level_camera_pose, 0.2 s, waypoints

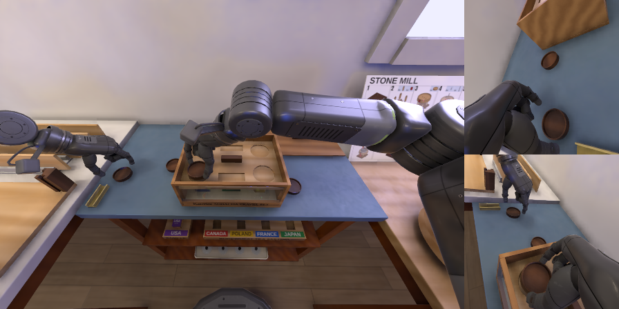R -90 315 260, -19 97 -17, -70 -2 71, 33, tips 14 12 124, 16 77 125, 6 45 63, -10 43 56, -22 41 51. L -368 385 315, -5 100 7, -82 0 -57, 47, tips 15 -4 124, 15 -89 126, 6 -44 75, -10 -40 66, -22 -39 60. Base. Head 0 32. Camera 430, 0 72 70, 100 0 0
R478579315481597483430498571033t500500500i500500500m500500500r500500500l500500500 L408596329495600507418500443047t500500500i500500500m500500500r500500500l500500500 B500500500 E500500

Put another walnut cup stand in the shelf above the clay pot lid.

R478580315481597483430498571019t503516498i501485498l501500500 Lt500499500
